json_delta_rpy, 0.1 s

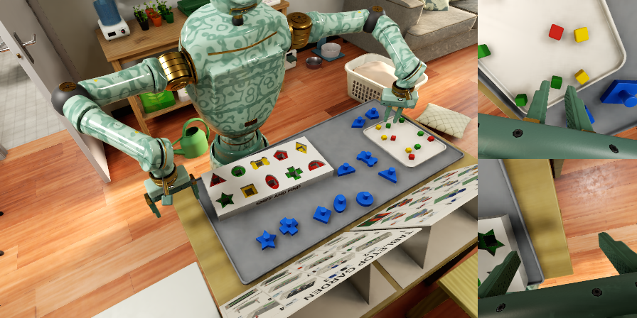R 439 -399 122, 0 0 -100, 1 -100 0, 110. L 447 457 52, 0 0 -100, -72 -69 0, 23. Base. Camera 959 -399 789, -63 26 -73, 46 88 -9

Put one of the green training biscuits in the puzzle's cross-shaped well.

{"left": {"position": {"x": 0.8, "y": 1.1, "z": -4.7}}}
